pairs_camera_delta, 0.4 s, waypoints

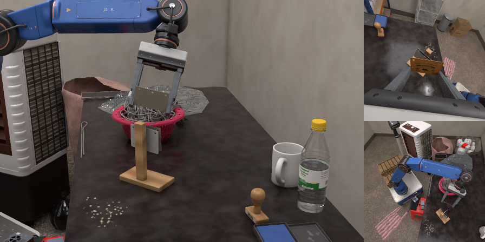R -84 -39 1243, -22 94 -25, -97 -23 -1, 87. Camera 564, 0 -94 -34

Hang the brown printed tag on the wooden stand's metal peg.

position x=+35 y=+47 z=+3 rotation rx=-12.6 ry=+24.3 rz=-5.4 grip=-4
